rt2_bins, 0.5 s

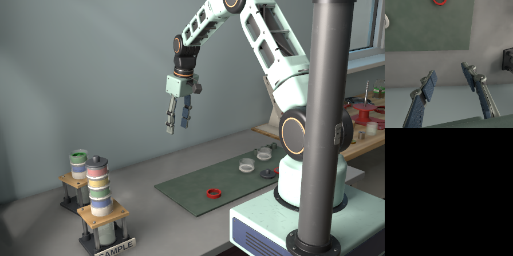R 643 -83 996, 19 4 -98, -25 97 -1, 61. Base. Camera -412 620 1436, 76 -55 -34, -60 -80 -3

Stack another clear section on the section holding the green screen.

0 111 40 105 129 129 128 136 128 128 128
